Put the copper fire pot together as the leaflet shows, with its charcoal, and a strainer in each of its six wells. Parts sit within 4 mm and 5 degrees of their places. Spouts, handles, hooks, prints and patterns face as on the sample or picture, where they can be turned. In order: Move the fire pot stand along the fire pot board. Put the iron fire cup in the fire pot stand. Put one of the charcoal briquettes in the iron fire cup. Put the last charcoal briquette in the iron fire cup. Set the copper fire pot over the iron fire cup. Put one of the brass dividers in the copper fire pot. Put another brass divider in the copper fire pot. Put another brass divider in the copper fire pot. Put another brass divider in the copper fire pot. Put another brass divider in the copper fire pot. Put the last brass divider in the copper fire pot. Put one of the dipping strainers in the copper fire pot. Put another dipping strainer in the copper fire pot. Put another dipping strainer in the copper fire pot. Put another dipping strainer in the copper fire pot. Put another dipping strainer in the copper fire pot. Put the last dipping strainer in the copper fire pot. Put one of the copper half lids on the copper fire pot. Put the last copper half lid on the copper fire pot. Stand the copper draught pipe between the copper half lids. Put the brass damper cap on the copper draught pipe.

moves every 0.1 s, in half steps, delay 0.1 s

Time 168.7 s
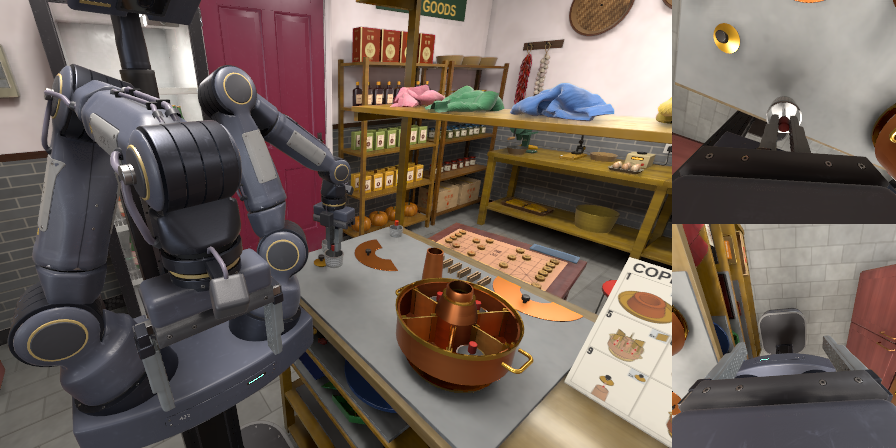C524 R471573316500600500421500439110e417506372 L500610459500600500582500443015e447504425

L580458426
L577460423499502498500
L573462420
L570462415
L569464413
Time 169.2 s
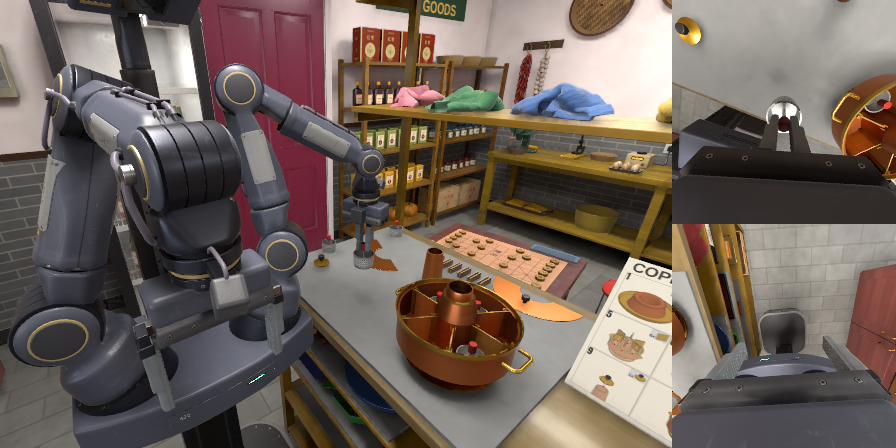C524 R471573316500600500421500439110e417506372 L522599438500600501582501442015e453503427

L564468409498502499500
L560470408
L557470404499502498500
L551472404
L546474397501502498500
